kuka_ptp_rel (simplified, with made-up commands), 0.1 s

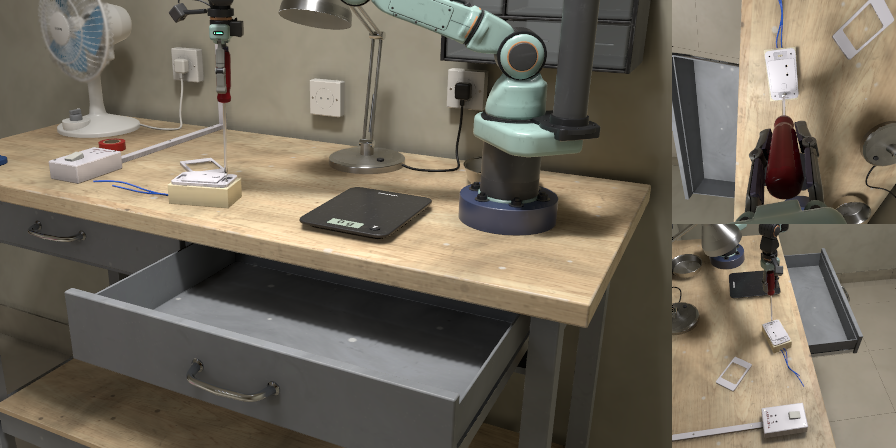R joints 22 62 1 27 66 89 113, 456 -239 380, 1 -1 -100, -34 -94 0, 27. Camera 658 1141 617, -27 -90 -35, -96 29 0

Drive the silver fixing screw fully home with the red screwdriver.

PTP_REL {A1 0.59, A2 -1.59, A3 2.28, A4 2.75, A5 -1.34, A6 -2.67, A7 -8.42}
GRIP(0.0)
